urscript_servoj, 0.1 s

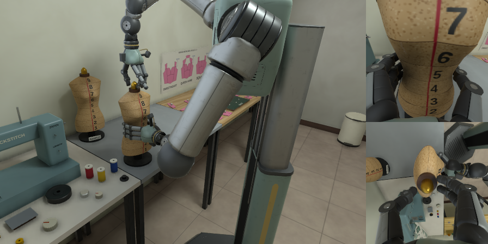R joints 126 36 -125 122 -65 18 25, 453 -182 384, -1 0 -100, -83 56 1, 42, tips 0 -30 144, 23 28 147, 0 29 146, -23 102 129. L joints 27 13 -104 84 54 -8 123, 442 -180 186, 74 -67 -4, -67 -74 0, 100, tips 0 62 145, 23 -60 147, 0 -55 148, -23 -60 147. Torso joints 860. Base. Camera 183 822 674, 4 -91 -41, -100 -7 5
servoj([2.2036, 0.6231, -2.1850, 2.1224, -1.1272, 0.3227, 0.4355]) # right
rq_move(171) # right
set_thumb([0.000, -0.030, 0.144]) # right
set_index([0.023, 0.028, 0.147]) # right
set_middle([0.000, 0.029, 0.146]) # right
set_ring([-0.023, 0.102, 0.129]) # right
servoj([0.4702, 0.2194, -1.8152, 1.4601, 0.9461, -0.1460, 2.1473]) # left
rq_move(53) # left
set_thumb([0.000, 0.062, 0.145]) # left
set_index([0.023, -0.060, 0.147]) # left
set_middle([0.000, -0.055, 0.148]) # left
set_ring([-0.023, -0.060, 0.147]) # left
set_torso([0.860])
set_base([0.000, 0.000, 0.0000])

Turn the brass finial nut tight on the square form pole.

servoj([2.2273, 0.6070, -2.2160, 2.1304, -1.0967, 0.3302, 0.0744]) # right
rq_move(170) # right
set_thumb([0.000, -0.030, 0.145]) # right
set_index([0.023, 0.029, 0.147]) # right
set_ring([-0.023, 0.102, 0.130]) # right
servoj([0.4710, 0.2202, -1.8154, 1.4621, 0.9463, -0.1472, 2.1458]) # left
rq_move(83) # left
set_thumb([0.000, 0.028, 0.145]) # left
set_index([0.023, -0.040, 0.149]) # left
set_middle([0.000, -0.041, 0.148]) # left
set_ring([-0.023, -0.041, 0.148]) # left
set_base([0.000, 0.000, 0.0003])
